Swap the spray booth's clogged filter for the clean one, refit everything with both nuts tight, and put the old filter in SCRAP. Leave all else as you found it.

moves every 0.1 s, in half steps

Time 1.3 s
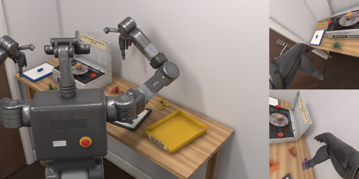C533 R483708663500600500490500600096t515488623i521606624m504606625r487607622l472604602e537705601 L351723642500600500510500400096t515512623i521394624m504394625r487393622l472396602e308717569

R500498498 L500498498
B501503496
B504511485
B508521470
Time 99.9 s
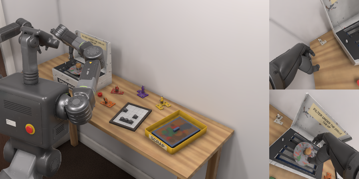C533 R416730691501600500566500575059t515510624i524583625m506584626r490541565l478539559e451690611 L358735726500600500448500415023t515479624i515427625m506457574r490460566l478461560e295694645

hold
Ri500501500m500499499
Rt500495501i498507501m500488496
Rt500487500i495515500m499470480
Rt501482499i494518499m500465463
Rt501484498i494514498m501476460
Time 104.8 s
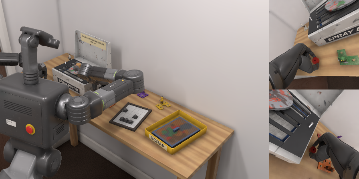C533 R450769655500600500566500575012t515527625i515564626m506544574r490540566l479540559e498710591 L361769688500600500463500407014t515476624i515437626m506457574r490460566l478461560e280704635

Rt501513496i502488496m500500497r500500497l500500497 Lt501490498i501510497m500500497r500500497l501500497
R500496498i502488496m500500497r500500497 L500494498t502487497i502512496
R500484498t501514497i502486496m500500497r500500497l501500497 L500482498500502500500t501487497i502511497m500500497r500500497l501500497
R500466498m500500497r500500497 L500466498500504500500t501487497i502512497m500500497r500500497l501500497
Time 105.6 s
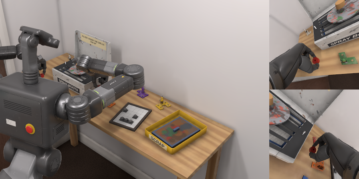C533 R450754655500600500567500575011t515528624i515564626m506544567r491540559l479540554e498702590 L361754688500600500456500410012t515474624i516438626m507456567r490460559l479461554e279701632

R489410518e480458513 L522410512500516500500e518472511
R477426540m500500497l500501498 L543424527500518500500m500500497l500499498
R466450561m500501498r499501499l500501499 L563452545500518500500r499499499l500499499
R460482566 L579480555500516500500
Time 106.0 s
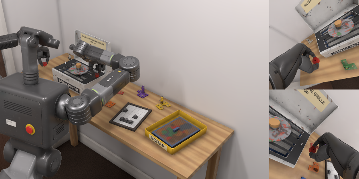C533 R445739662500600500566500575011t516528624i515564626m507544564r490541557l478541551e491694595 L368739694500600500446500416012t515474624i516438626m507456564r490459557l479459552e285694637

R470504552 L587496557500514500500m500499499r500499499l500499499
R482512529m500500499r500502499 L585498557500514500500e580480549
R493508511 L582498552500514498500e580484543
L573498547502512499500r500499499
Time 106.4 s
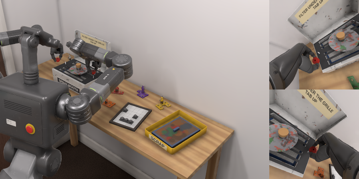C533 R440740671500600500566500575011t516528624i515564626m507545563r490543556l478542551e484695600 L386738706500600499437499422013t515474624i516438626m507455563r490458556l478458551e302690648

L553506534502508500500
L530510520502504500500
L513508507
L504502501
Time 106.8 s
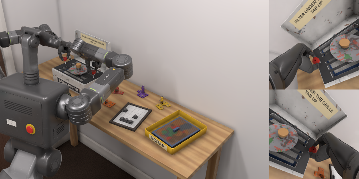C533 R440741671500600500566500575011t516528624i515564626m507545562r490543556l478542551e484695600 L394740712499600499434499425013t515474624i516438626m507455563r490457556l478458551e310690652

L500498498500500498500
hold
hold
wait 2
R501500496 L501498496
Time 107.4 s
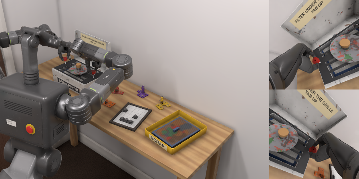C533 R440741671500600500566500575011t516528624i515564626m507545562r490543556l478542551e484695600 L394741712500600500434500425013t515474624i516438626m507455563r490457556l478458551e310691652

R499504498 L501502496
R501508496 L503506497
R503508497 L503508497
R503506497 L505504497
